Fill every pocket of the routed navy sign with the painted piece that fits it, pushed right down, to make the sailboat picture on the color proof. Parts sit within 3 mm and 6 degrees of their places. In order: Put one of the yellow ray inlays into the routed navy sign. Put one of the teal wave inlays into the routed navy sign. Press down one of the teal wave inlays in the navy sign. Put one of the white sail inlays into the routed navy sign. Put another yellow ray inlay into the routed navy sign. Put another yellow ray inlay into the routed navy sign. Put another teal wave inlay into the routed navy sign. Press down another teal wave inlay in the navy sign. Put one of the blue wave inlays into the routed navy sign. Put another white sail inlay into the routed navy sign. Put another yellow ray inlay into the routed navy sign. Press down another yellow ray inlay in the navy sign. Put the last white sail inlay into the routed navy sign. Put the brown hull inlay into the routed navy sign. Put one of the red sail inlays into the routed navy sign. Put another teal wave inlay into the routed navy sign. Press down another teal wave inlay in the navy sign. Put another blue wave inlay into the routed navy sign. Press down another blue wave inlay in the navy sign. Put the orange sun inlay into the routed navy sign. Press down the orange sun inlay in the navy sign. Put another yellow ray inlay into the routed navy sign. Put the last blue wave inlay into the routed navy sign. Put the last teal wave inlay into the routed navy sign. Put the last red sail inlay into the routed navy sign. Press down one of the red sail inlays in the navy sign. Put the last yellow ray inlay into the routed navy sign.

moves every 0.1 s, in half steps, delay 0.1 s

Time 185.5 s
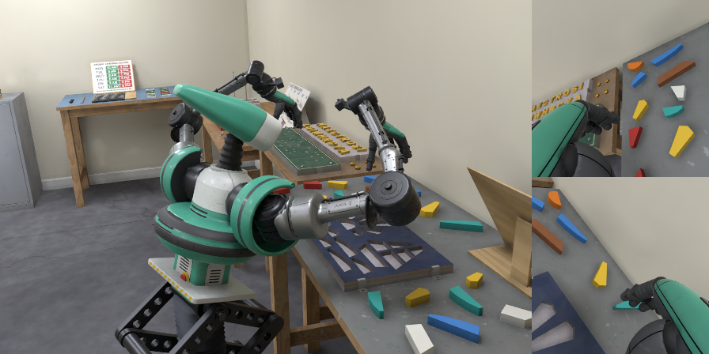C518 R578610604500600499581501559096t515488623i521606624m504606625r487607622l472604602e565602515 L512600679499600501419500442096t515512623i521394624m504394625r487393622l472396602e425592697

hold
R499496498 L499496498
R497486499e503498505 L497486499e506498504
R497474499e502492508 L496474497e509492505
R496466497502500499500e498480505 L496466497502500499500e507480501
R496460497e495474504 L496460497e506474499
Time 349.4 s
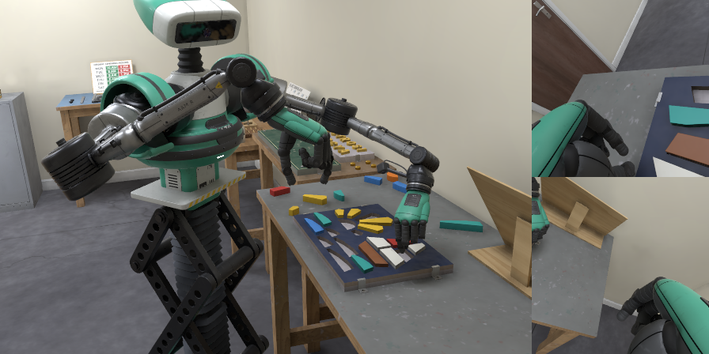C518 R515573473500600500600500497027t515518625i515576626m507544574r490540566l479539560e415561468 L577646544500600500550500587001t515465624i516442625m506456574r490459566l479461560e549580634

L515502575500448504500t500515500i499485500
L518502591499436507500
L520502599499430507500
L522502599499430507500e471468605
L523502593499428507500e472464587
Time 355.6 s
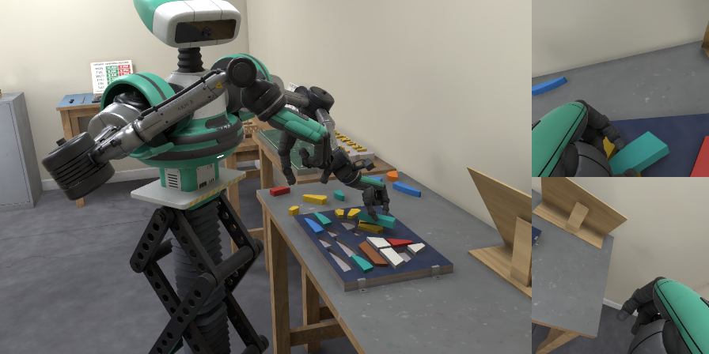C518 R515573473500600500600500497027t515518625i515576626m507544574r490540566l479539560e415561468 L571648598519596479418504442013t515473624i516434625m507456566r490459560l478459554e537580675

L410502417498562501500e504514485
L414502420499558503500e505518482
L426504431499550503500e506518479
L451518455498534501500e503516483
L476528478500518500500
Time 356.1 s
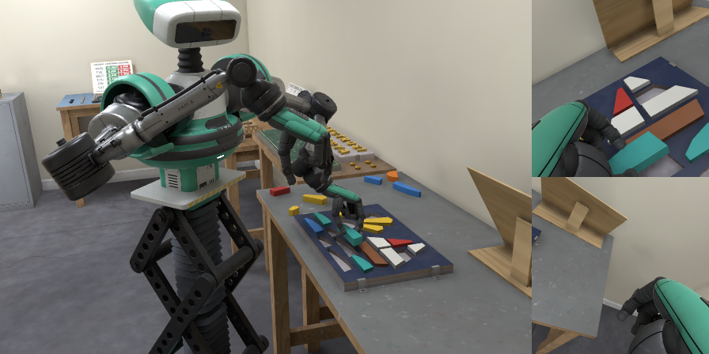C518 R515573473500600500600500497027t515518625i515576626m507544574r490540566l479539560e415561468 L548650578506596472400503492013t515473624i516434625m507456566r490459560l478459554e538585670

L492520493500506500500
hold
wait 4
L501500502
hold
hold
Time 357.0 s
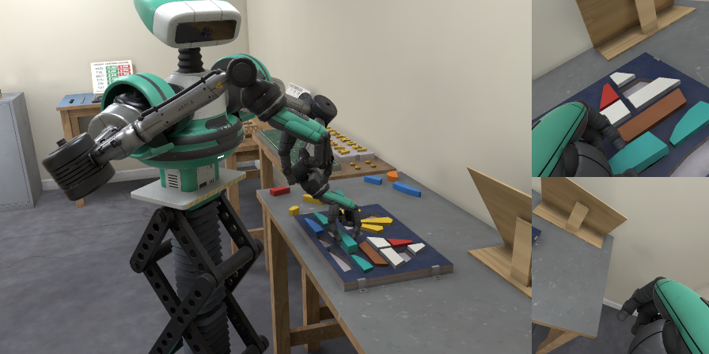C518 R515573473500600500600500497027t515518625i515576626m507544574r490540566l479539560e415561468 L547653577505596472400503494013t515473624i516434625m507456566r490459560l478459554e538586669

hold
L501500502500496500500
L501504502501490502500
L500506500503490501500t502495499i500504499r499499499
L500506500503494501500
L500508500
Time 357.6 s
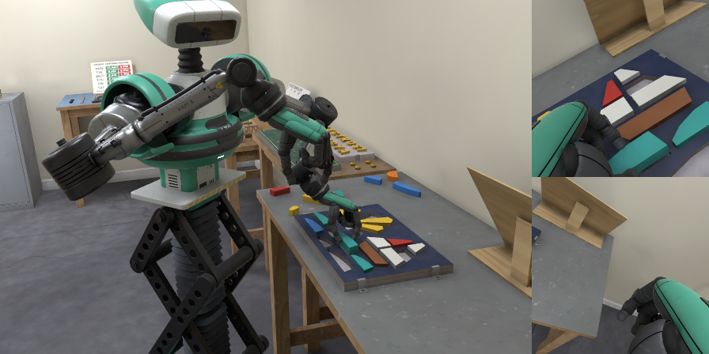C518 R515573473500600500600500497027t515518625i515576626m507544574r490540566l479539560e415561468 L547654577506596474401503489013t516473624i515433625m507456566r490458559l478459554e538587667

L500510500
L500510500
L500512500
L500514500
L500514500t499496499
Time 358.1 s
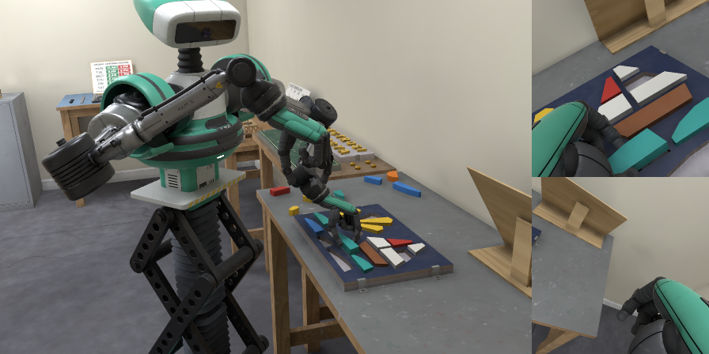C518 R515573473500600500600500497027t515518625i515576626m507544574r490540566l479539560e415561468 L547657577506596474401503489013t517473624i515434625m507456566r490458559l478459554e538588667

hold
hold
hold
L500498500
L501496502
L501496502500504500500
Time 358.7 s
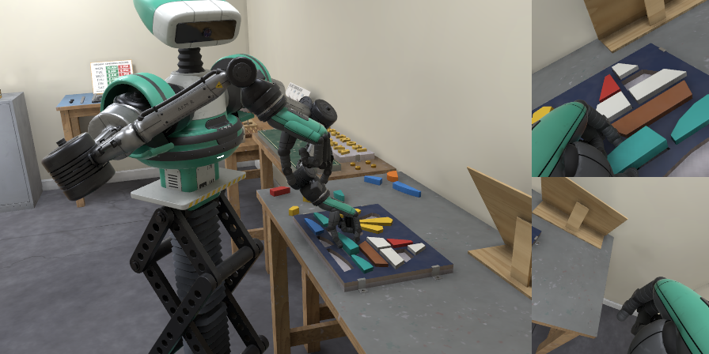C518 R515573473500600500600500497027t515518625i515576626m507544574r490540566l479539560e415561468 L547658577505596474401503489013t516473624i515434625m507456566r490458559l478459554e538589667

L500498500500508500500
hold
Lt498496500
L500502500
L500504500
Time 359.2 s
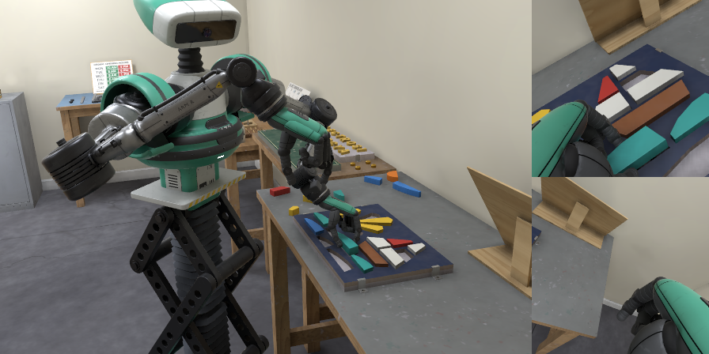C518 R515573473500600500600500497027t515518625i515576626m507544574r490540566l479539560e415561468 L547657577505596474400503492013t517473624i515434625m507456566r490458559l478459554e538588668

L498504501
hold
hold
Lt499497499
Lt499499500i500501500
Lt500501500i500499500
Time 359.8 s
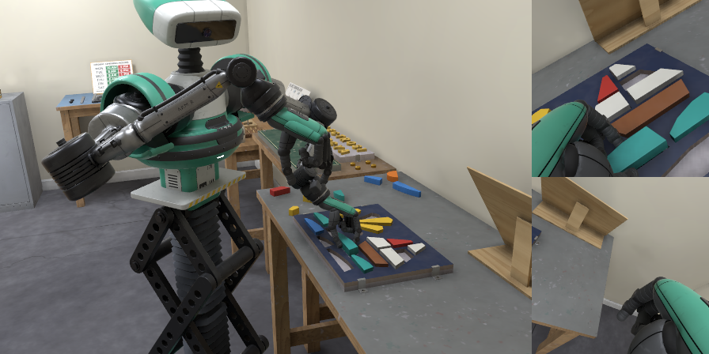C518 R515573473500600500600500497027t515518625i515576626m507544574r490540566l479539560e415561468 L547658577504596474400502492013t516473624i515433625m507456566r490458559l478459554e538588668

Lt500502500i500499500
Lt500503500i500498500
Lt500504500i500498500
Lt499505501i500497500
Lt499506501
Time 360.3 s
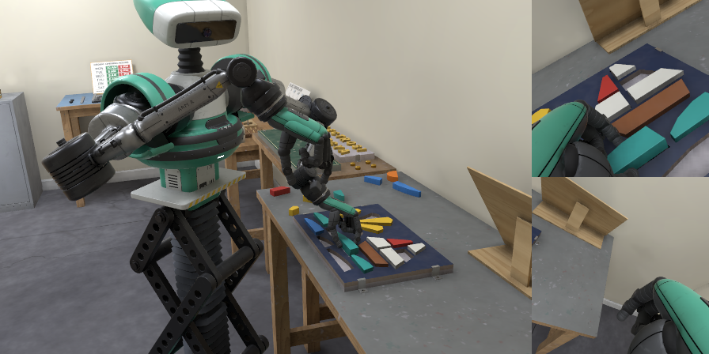C518 R515573473500600500600500497027t515518625i515576626m507544574r490540566l479539560e415561468 L547658577504596474400502492015t517474624i515430625m507456566r490458559l478459554e538588668

Lt499506501i500499500
Lt499506501
L497500499t499507500
L498480501
L498460501
